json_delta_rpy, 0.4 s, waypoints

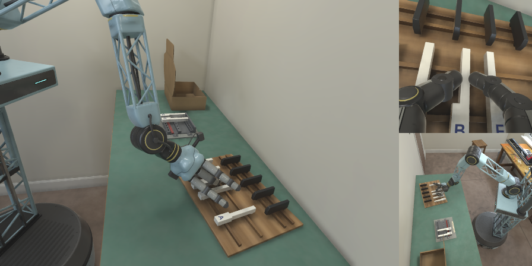R 853 57 43, 68 37 -63, 59 -79 17, 8, tips 0 -17 176, 30 122 159, 0 15 178, -30 123 158. Base. Camera 879 -593 555, -12 87 -47, 98 18 10

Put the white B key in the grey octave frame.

{"arm": {"position": {"x": 0.2, "y": 0.1, "z": 13.6}, "grip": 0.00, "thumb": {"thumb_x": 0.0, "thumb_y": 18.0, "thumb_z": -8.0}, "index": {"index_x": 0.0, "index_y": -12.2, "index_z": 9.6}, "middle": {"middle_x": 0.0, "middle_y": -27.6, "middle_z": -13.7}, "ring": {"ring_x": 0.0, "ring_y": -12.8, "ring_z": 10.0}}}
